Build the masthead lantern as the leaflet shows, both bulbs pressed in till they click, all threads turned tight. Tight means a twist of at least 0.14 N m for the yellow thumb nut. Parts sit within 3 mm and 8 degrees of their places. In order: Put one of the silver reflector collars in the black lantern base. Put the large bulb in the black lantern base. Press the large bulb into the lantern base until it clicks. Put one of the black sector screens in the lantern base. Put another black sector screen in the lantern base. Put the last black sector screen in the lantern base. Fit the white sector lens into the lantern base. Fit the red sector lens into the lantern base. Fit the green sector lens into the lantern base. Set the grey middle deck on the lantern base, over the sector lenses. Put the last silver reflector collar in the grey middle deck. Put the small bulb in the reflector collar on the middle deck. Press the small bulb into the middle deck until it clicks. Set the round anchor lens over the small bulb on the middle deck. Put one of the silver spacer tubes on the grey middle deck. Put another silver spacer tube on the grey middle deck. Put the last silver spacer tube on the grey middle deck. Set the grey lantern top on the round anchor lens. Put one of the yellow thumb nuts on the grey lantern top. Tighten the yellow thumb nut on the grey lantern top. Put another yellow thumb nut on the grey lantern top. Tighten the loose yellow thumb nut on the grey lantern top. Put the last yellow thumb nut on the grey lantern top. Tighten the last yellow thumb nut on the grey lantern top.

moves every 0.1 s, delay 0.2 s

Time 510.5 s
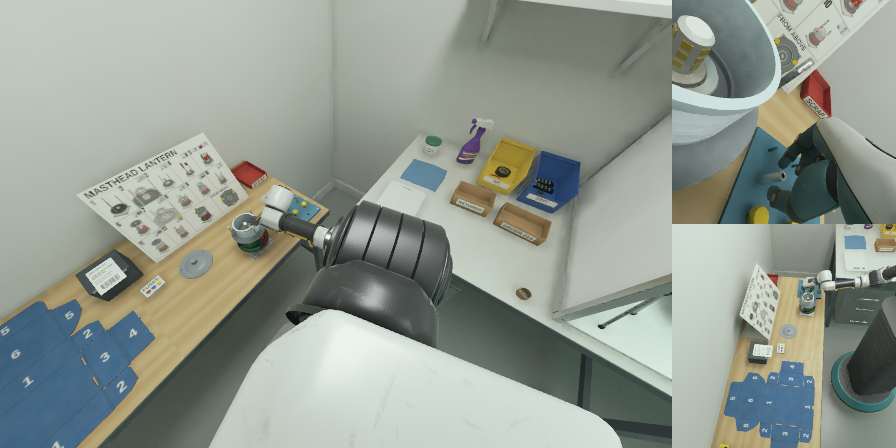C554 R437676390512598518427496569012t515528624i515566625m506543574r490540566l478539560e511621315 E431554

hold
Rt500504500i500496500
hold
Rt500504500i500496500
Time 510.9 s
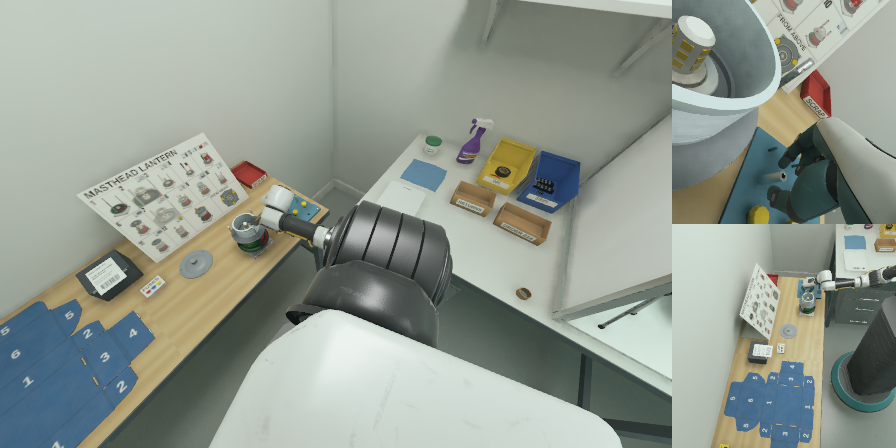C554 R437676390512598518427496569012t515528624i515566625m506543574r490540566l478539560e511621315 E431554

Rt500503500i500496500
Rt500503500i500496500
Rt500503500i500496500
Rt500504500i501495500
